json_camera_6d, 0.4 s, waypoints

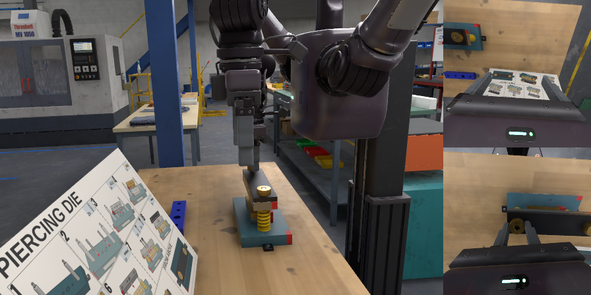R 89 48 963, 4 97 25, 19 24 -95, 33. L 33 -1 539, 4 97 26, 2 25 -97, 110. Base. Camera 431, -4 -97 -25
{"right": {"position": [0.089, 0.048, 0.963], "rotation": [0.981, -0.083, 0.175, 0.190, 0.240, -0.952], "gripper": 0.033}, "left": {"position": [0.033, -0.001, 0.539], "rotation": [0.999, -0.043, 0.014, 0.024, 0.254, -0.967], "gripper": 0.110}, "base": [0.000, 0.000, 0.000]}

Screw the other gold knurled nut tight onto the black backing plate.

{"right": {"position": [0.090, 0.049, 0.964], "rotation": [0.991, -0.069, 0.114, 0.128, 0.246, -0.961], "gripper": 0.000}, "left": {"position": [0.033, -0.001, 0.540], "rotation": [0.999, -0.041, 0.014, 0.024, 0.255, -0.967], "gripper": 0.110}, "base": [0.000, 0.000, 0.000]}
